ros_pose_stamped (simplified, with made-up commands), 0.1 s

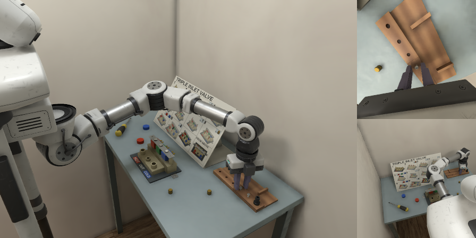R 745 -284 34, 0 0 -100, 94 -34 0, 23. Base. Camera 208 -750 646, 46 75 -47, 86 -51 1
pose: {position: {x: 0.7450, y: -0.2844, z: 0.0343}, orientation: {x: 0.818, y: 0.575, z: 0.000, w: 0.000}}
gripper: {position: 0.0228}
base: {forward: 0.0000, left: 0.0000, turn_left: 0.000}

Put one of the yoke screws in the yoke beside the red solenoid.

pose: {position: {x: 0.7455, y: -0.2841, z: 0.0324}, orientation: {x: 0.818, y: 0.575, z: 0.000, w: 0.001}}
base: {forward: -0.0001, left: 0.0002, turn_left: 0.000}
